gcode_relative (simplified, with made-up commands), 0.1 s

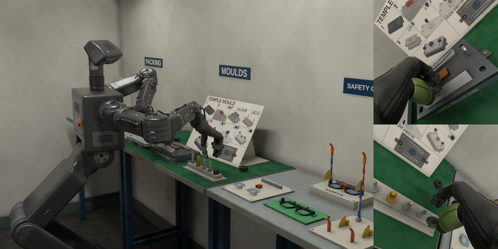R 418 -304 96, 0 0 -100, 99 13 0, 28, tips 15 25 125, 24 68 126, 6 68 125, -10 40 66, -21 39 59. L 358 52 70, 14 14 -98, -98 -12 -16, 2, tips 15 -41 122, 21 -57 124, 4 -59 124, -13 -61 121, -28 -62 109. Base. Camera -385 -1927 600, 38 90 -20, 92 -39 -1

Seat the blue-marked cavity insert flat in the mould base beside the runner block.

T1 G91 G1 X0.0 Y0.0 Z0.0 A0.0 B0.0 C0.0 S28.1
T2 G91 G1 X0.0 Y0.0 Z0.0 A0.0 B0.0 C0.0 S11.4
T2 M100 (thumb) -0.3 4.1 1.2
T2 M100 (index) 0.2 -3.2 0.8
T2 M100 (little) -0.1 -1.3 0.0
